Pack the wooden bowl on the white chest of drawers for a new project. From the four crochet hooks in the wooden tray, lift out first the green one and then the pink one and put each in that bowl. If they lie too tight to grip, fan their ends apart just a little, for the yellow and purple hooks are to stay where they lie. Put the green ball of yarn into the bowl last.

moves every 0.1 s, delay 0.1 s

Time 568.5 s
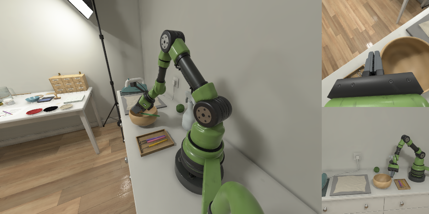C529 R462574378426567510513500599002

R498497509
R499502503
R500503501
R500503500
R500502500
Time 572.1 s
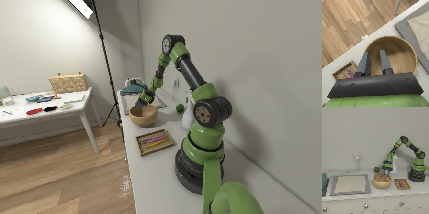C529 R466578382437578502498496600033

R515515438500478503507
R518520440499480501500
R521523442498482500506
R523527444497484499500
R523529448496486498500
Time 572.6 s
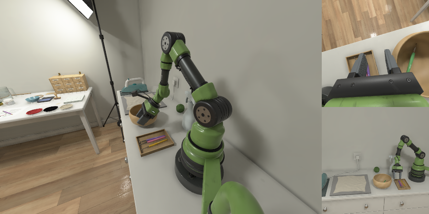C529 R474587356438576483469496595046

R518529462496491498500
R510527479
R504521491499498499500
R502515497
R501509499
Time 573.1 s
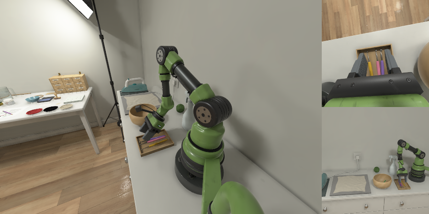C529 R478597346441577475461500592046

R500506500
R500504500
R500503500
hold
hold
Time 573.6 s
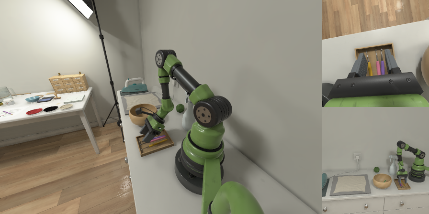C529 R479599346441577475461500592046

hold
R495503498493500497481
R489507496486500495463
R486509495481500492500
R487509495481500492500
R491509497486501494500
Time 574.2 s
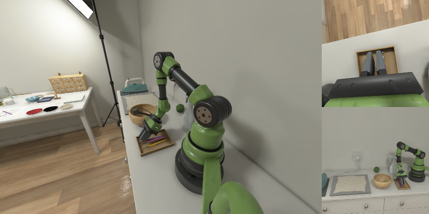C529 R475602345446575462461518591008

R496509498
R499508500
R500507500500500500500
R500506501502500501500
R500504501505500502500
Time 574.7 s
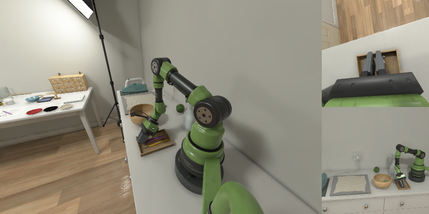C529 R473605344448573456463527589008

R499502500510500504500
R500502499515500506500
R500503498517500507500
R501503499516500506500
R501502500511500504500
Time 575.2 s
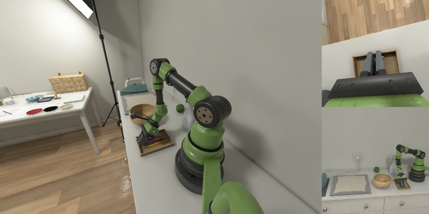C529 R473607344443576470462508592008

R501501500506500502500
hold
hold
hold
R500500500500500500492
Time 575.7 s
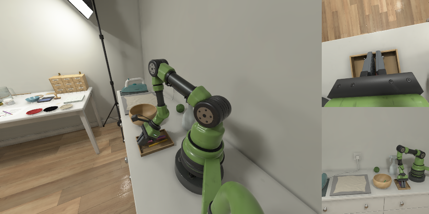C529 R473607344441577476462500592008

hold
hold
hold
R500499500
R500493500
R500484500
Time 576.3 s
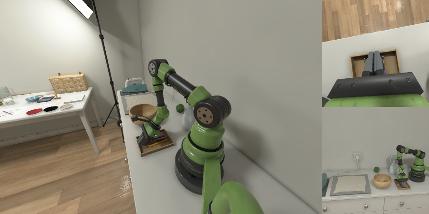C529 R473607344441577476462500592002

R500472500
R500464501
R501464504497505499500
R502470509495512497500
R500478517493518497500
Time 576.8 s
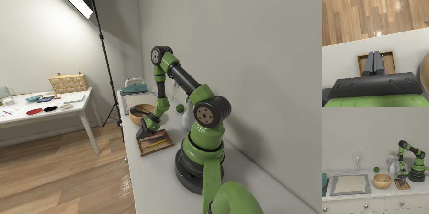C529 R474594344440577476465501594002

R496483527493522498500
R489483540496523501500
R483480549499523504500
R480475554503520507500
R478472555506518509500
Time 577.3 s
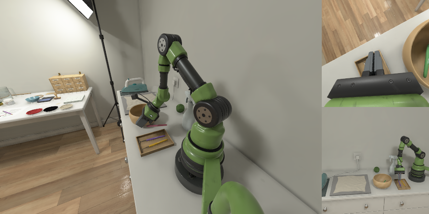C529 R470585360435575491497508600002

R478467554507516510500
R480466549507514510500
R486475535505509507500
R492487520504505504500
R496498508
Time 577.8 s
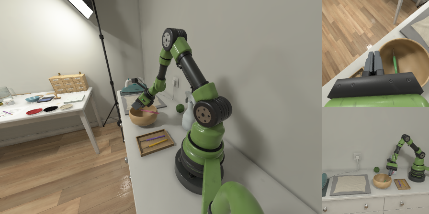C529 R462573380426566511516501599002

R499502502
R500504500
R500503500
R500502500
hold
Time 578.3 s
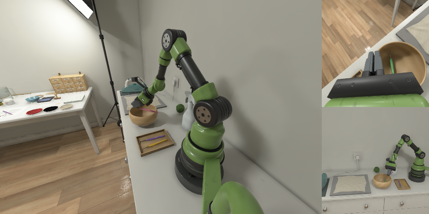C529 R461573381426566513517500598002

hold
R493502521
R487504540
R484510550
R486517545500501500500
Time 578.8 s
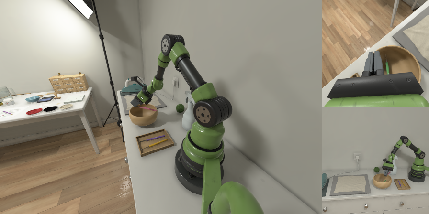C529 R458575392426566512517500599002

R492528529
R497536514
R500539504
R501538501500500499500
R501532500499500495500
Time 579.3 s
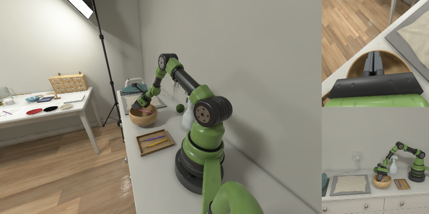C529 R456590399426566513517500598002

R501527500499500492500
R499522500498500489500
R499520499498500488500
R499514500
R500507500500500496510
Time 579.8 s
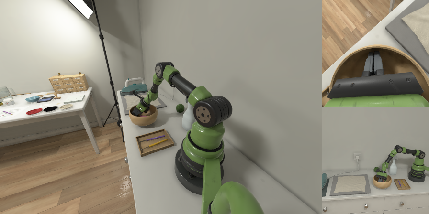C529 R456600399436576511517500598002

R500502500500500499508
hold
hold
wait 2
R505486499
R510470498
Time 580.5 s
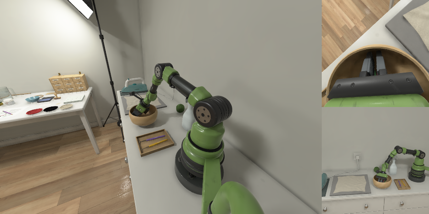C529 R456600399436576511517500598010

R518456498500500498500
R523451497499499495513
R530456498501494490500
R536465501502487484520
R546482506504483476500
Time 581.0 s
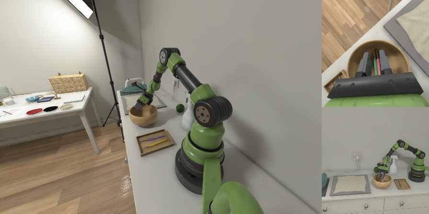C529 R465582398442581509513498599033

R554496512504482470512
R561506517505486466500
R564510520505489465511
R566511523505493465500
R565511524506495465510
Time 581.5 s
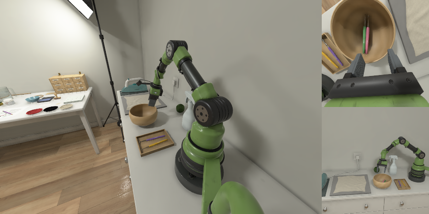C529 R490581404482598505488492599061

R565509526507496465500
R564508526507497465510
R563506528508498465500
R560504528510499466507
R551502526510498470500
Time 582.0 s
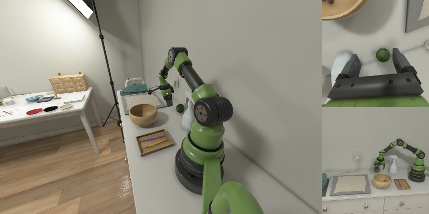C529 R518585415533593515479492597088

R541500521509498475500
R527500514506499483500
R516500508504499490500
R507500504
R503500502501500498500
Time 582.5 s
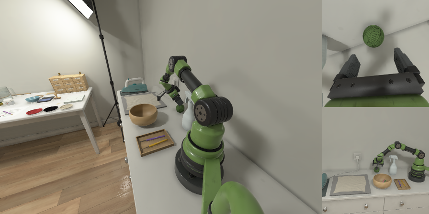C529 R532585422557578525474489596088

hold
hold
hold
R501513501
R502526503
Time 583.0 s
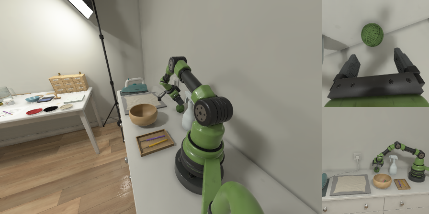C529 R532585422558577525474489596088

R504534504
R505533504
R508529504
R510525505500499500500
R511522505
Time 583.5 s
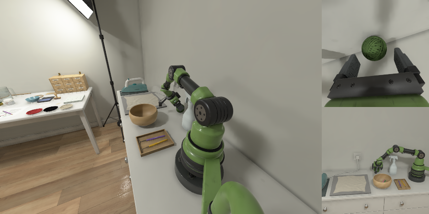C529 R535599424558577525474489596088

R511520505
R507514503
R504507502
hold
R500500500500500500470
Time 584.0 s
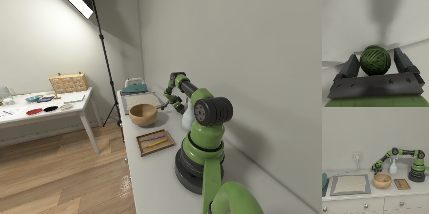C529 R538605425558577525473489596088

R500499500
hold
hold
R500500500
hold
